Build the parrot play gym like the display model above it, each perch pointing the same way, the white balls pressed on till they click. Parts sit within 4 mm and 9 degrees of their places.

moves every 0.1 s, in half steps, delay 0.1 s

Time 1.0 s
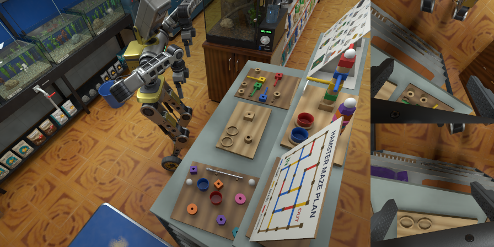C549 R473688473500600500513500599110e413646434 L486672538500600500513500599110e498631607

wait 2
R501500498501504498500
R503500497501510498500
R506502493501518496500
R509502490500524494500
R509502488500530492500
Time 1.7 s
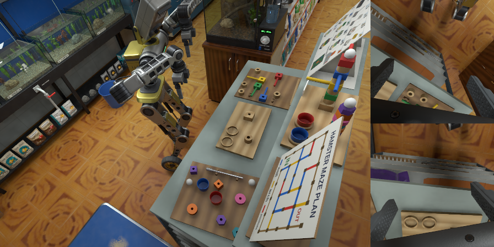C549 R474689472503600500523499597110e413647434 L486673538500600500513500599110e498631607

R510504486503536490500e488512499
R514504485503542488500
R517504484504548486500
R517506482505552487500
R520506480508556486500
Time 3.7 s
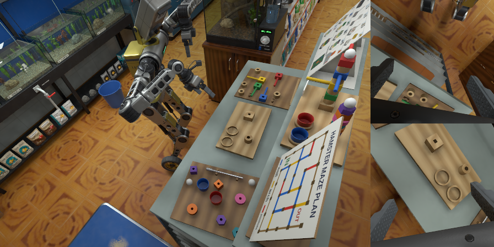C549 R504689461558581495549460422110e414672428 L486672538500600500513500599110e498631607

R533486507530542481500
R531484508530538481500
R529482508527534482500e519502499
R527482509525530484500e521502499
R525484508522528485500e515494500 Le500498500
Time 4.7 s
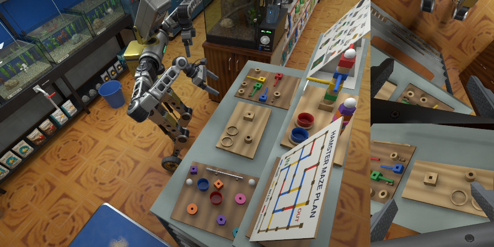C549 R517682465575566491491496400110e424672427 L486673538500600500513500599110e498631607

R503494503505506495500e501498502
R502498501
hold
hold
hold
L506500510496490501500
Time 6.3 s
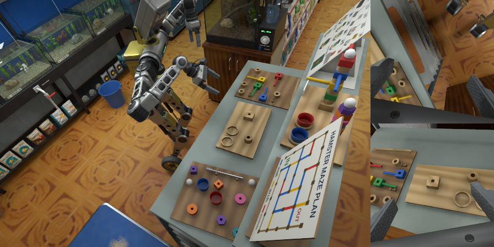C549 R518681465576564490487500401110e425672427 L495671552503597477463523590110e497635634

L522496535483466502500e476510560
L524496535485466502500
L524496535485466502500
L524496535485466502500
L524496535485466502500
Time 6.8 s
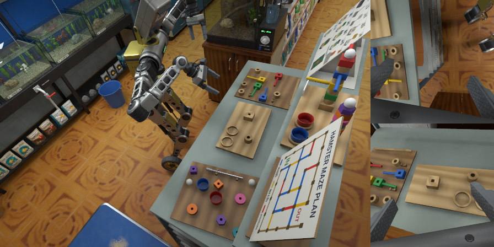C549 R518681465576564490487500401110e425672427 L501670561511593464437534569110e492639650

L524496535485466502500
L524496535485466502500
L524496535485466502500
L524496535485466502500
L525496538485466502500
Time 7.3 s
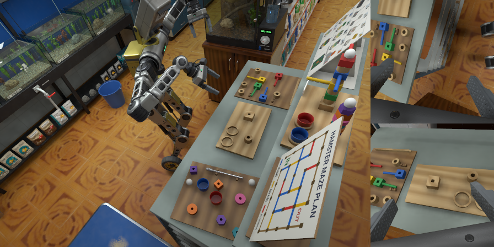C549 R518681465576564490487500401110e425672427 L507669571522587456418540540110e485645662

L525496538485466502500
L523496537485466500500e467516533
L524498535485466500500
L523498537485466502500
L525500538483466502500
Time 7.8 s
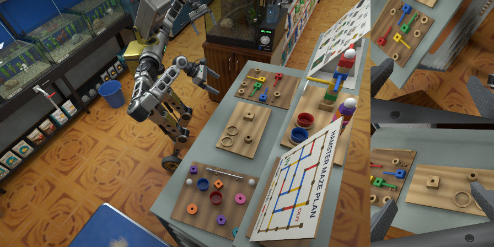C549 R518681465576564490487500401110e425672427 L514668581535581453410543506110e477650671

L525500538483466502500
L523502537485466502500
L523504537485466502500
L523504537485466502500
L523506537485466502500
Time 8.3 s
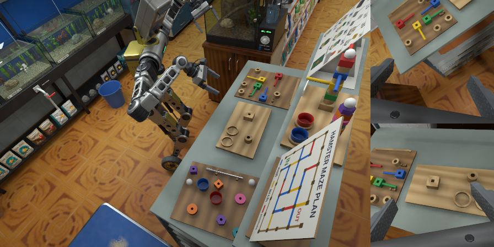C549 R518681465576564490487500401110e425672427 L520668591548575454413539471110e470657677

L523506537485466502500
L523508537485466502500
L521508537485466502500
L521510537485466502500
L521512537485466502500
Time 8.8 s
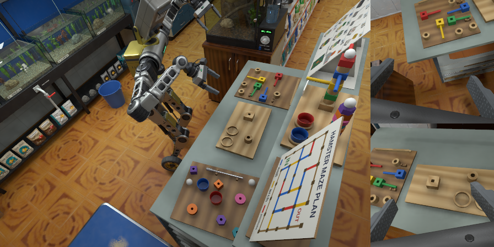C549 R518681465576564490487500401110e425672427 L526670601560570461426530440110e464662681

L521514537485466502500
L521514537485466502500
L521514539485466502500
L521516537485466502500
L521518537485466502500
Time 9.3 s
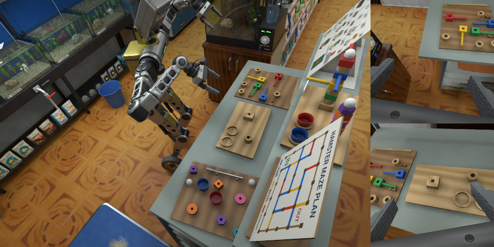C549 R518681465576564490487500401110e425672427 L532674611570566472449518416110e460667683

L520518536485466500500
L519520538485466500500
L518520536485466502500
L515516529487472503500
L511512520491480502500
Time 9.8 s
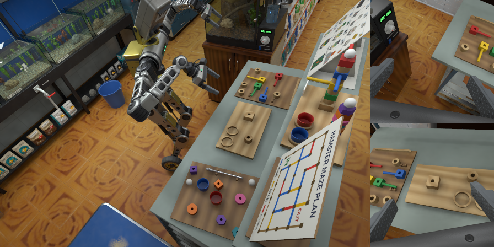C549 R518681465576564490487500401110e425672427 L537679621575564486478505403110e458669684

L505508512496490501500
hold
L500500500
hold
hold
B502500495
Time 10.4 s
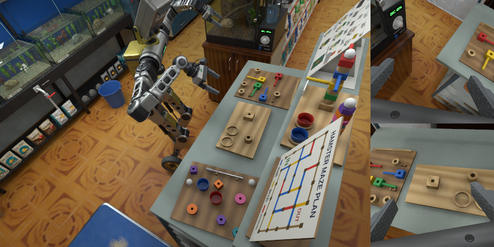C549 R518681465576564490487500401110e425672427 L539681624576565490487500401110e457670684

B505500485
B509500473
R501500498 B512500463
L501500498 B515499453
L501500498 B518499445
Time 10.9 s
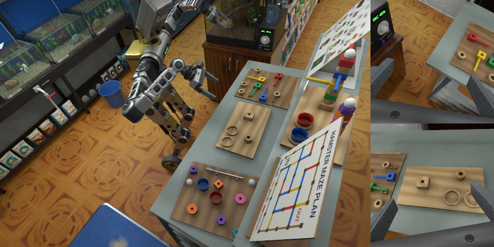C549 R513681456575564483478500402110e418672427 L548681612575564483478500402110e470670680

L501500496 B521499437
R501502498 B523499431
B524498426
R499500498500502500500 B525498423
R498500499 B526498421
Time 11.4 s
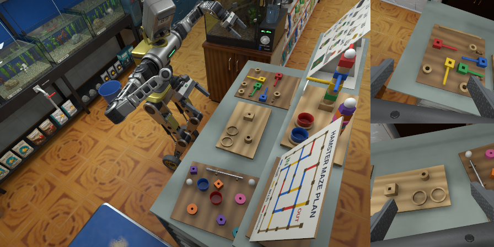C549 R496681432568564465455500411110e398672428 L569681575568565465454500411110e509670662

B526498420
B525498421
B524498424
B523498429
L500500500 B522499435
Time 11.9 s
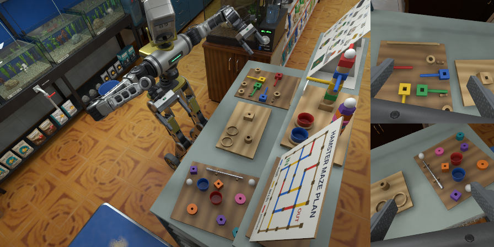C549 R469681412555564446430500428110e374672436 L580681527555565447431500428110e548670627

B519499442
B516499450
R500500500 B513499459
L499500502 B510500469
R502500501 L501500502 B507500480
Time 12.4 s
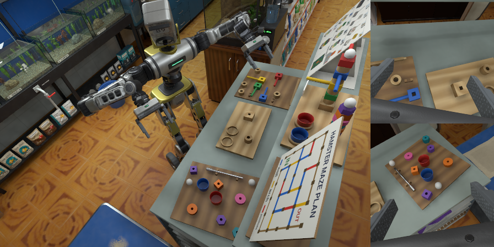C549 R449681402544564437418500443110e359672446 L580681494544565438418500443110e569670597

B503500491
R502498501500498500500 L501498504
hold
L499500502
hold
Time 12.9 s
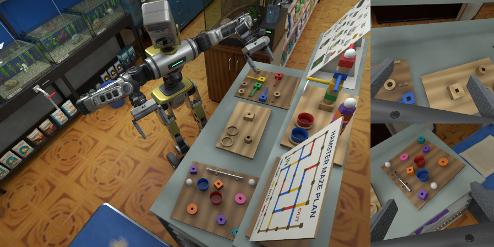C549 R446680402543564436417500444110e357672447 L580681491542564436417500445110e571670591

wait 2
R500504500 L500504500
R500516500e500516500 L500514500e500516500
R500532500e500534500 L500532500e500532500
R500542500e500544500 L500542500e500544500
R500542500e500544500 L500542500e500544500
